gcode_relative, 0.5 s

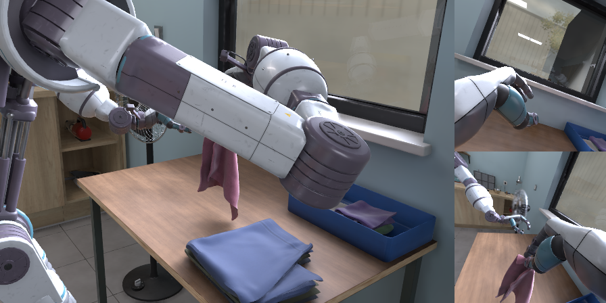R 505 3 344, -17 34 -93, 48 85 22, 0, tips 21 44 154, 31 63 155, 5 62 154. L 590 316 225, 59 -72 -37, -78 -39 -48, 41, tips 21 -28 153, 30 -89 155, 6 -89 154. Base. Camera -205 -988 619, 56 77 -31, 81 -59 2

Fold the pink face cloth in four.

T1 G91 G1 X39.4 Y14.3 Z38.2 A1.2 B6.2 C-8.2 S0.0
T2 G91 G1 X0.2 Y-7.2 Z11.6 A-14.8 B1.7 C-2.4 S40.9
